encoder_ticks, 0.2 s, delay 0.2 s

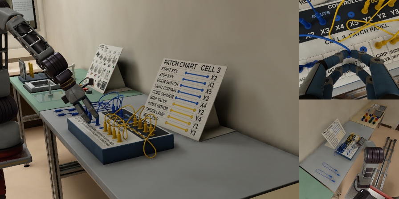R joints 58 4 125 35 34 20, 637 -365 88, 46 -14 -88, -26 -97 2, 0, tips 19 -7 146, 18 9 145, -18 5 146, -18 -5 146. Torso joints 195. Base. Camera 219 -1825 510, 41 88 -23, 90 -43 -6
2713,2097,3469,2442,2432,2277,0,19,-7,146,18,9,145,-18,5,146,-18,-5,146,195,0,0,2048

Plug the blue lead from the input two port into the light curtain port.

2708,2098,3457,2408,2453,2314,11,18,-15,147,18,15,147,-18,15,147,-18,-15,147,195,0,0,2048
